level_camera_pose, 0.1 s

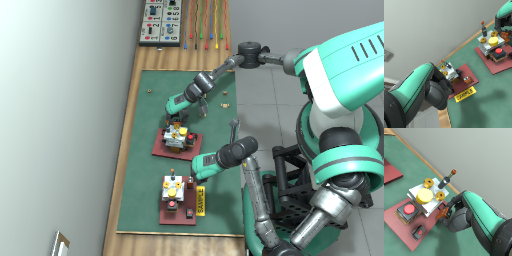R -62 1065 761, 0 100 -1, -99 0 -12, 10, tips 21 30 124, 19 65 126, 7 45 63, -10 43 56, -22 42 51. L 32 974 491, 0 100 0, 100 0 -3, 0, tips 21 -44 80, 18 -47 124, 6 -44 75, -10 -40 66, -22 -38 60. Base. Camera 1157, 0 82 57, 100 0 0
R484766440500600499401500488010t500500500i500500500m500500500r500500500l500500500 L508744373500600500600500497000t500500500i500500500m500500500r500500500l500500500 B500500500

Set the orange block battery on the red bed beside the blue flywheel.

R477767439500600500401500511000t499526490i501472488l500500501 Li500499501m501500500
